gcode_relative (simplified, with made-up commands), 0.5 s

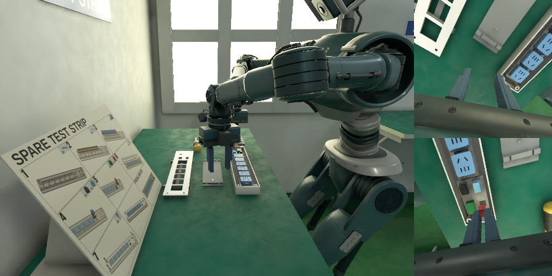R 351 -167 69, -1 0 -100, 100 1 -1, 8. L 420 151 87, 0 0 -100, -93 -36 1, 43. Base. Camera 453 887 402, 0 -96 -30, -100 0 0

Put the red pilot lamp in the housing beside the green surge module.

T1 G91 G1 X0.4 Y0.1 Z-21.3 A0.0 B0.0 C-0.5 S0.0
